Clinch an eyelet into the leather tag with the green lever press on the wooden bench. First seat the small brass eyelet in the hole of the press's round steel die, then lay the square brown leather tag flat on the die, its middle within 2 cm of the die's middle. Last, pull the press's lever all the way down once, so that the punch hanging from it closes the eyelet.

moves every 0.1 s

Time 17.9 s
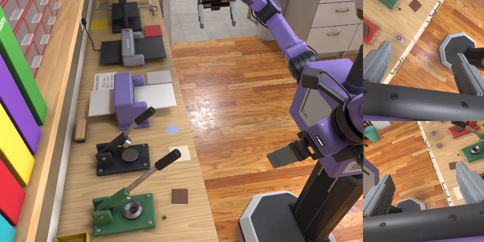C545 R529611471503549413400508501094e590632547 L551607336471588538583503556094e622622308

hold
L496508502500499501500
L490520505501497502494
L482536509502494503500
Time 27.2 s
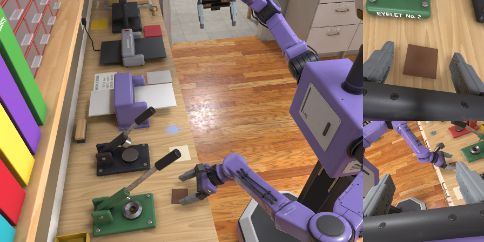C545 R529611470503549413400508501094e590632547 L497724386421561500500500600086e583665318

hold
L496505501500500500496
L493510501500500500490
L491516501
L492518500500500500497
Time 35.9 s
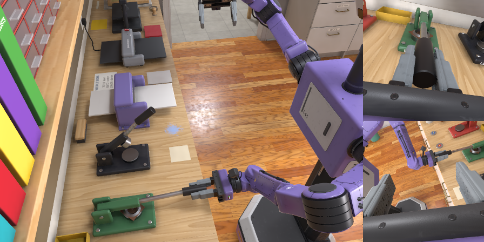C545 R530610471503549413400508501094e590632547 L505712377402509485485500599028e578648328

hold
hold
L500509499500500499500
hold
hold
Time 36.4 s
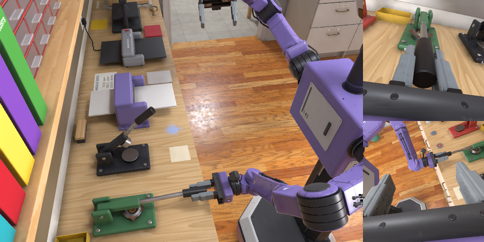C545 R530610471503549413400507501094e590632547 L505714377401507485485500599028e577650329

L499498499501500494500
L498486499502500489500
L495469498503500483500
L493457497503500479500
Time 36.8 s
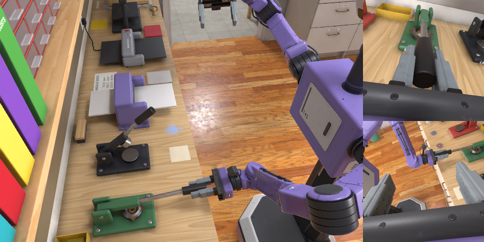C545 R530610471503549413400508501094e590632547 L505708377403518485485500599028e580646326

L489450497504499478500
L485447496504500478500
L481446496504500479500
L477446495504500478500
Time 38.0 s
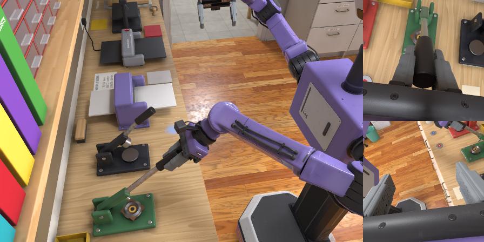C545 R529611471503549413400508501094e590632547 L487668374431572489485500599028e590626326

L497498499
hold
hold
hold
L500501500500500501527
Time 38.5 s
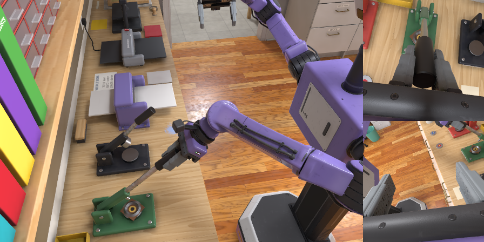C545 R529611471503549413400508501094e590632547 L487668374432572489485500599028e589626327

hold
hold
hold
L502500500500500501505
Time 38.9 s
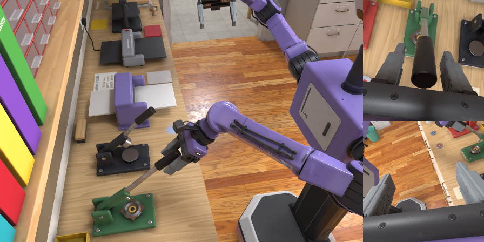C545 R529610470503549413400508501094e590632547 L487668374431572489485500599055e589626326

L512500502
L524500503500500502507
L540500506500500503500
L550499507499500504505
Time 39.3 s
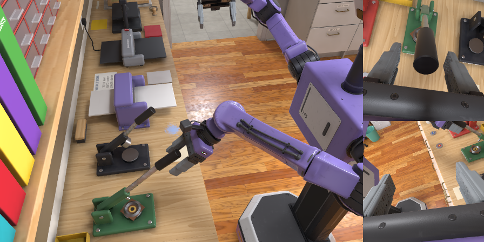C545 R529611471503549413400508501094e590632547 L492668375430570489485500599067e592625324

L554500508499500504500
L551500508499500503503
L544501507500500502500
L536500506500500502500
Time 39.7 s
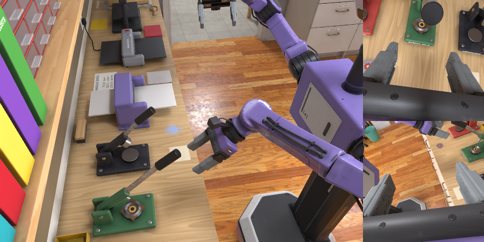C545 R529610471503549413400508501094e590632547 L508668377427567489485500599075e600623318

L524500504
L513500502
hold
R500500500
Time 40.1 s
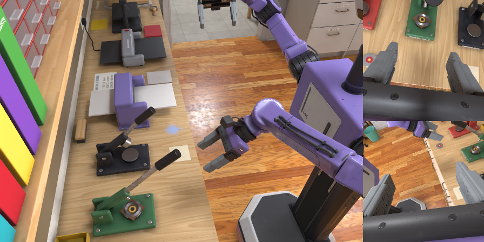C545 R529610470503549413400508501094e590632547 L514668378426566489485500599075e603622316

hold
hold
hold
hold
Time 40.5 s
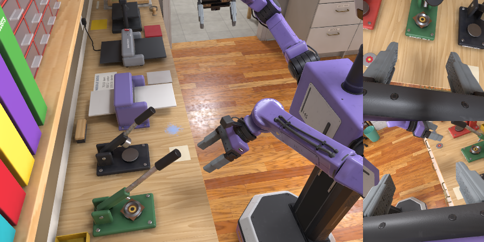C545 R529611471503549413400508501094e590632547 L514668378426567489485500599075e603622316

hold
hold
hold
hold
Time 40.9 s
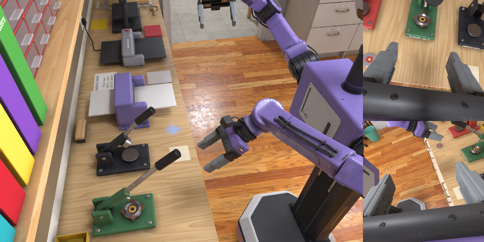C545 R529611471503549413400508501094e590632547 L514668378426567489485500599075e603622316

done
